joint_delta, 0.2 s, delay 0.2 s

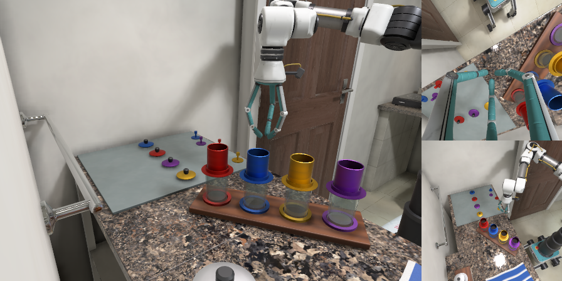R joints 115 66 -118 123 95 -80 25, 482 -317 1052, 0 1 -100, 87 50 0, 18, tips 0 -17 199, 13 7 199, -13 7 199. Torso joints 451. Base. Camera 1043 194 1310, -55 -76 -35, -81 58 1

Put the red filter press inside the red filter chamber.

R474620489446449489343505t500499500i503502501m497502501 B500500500
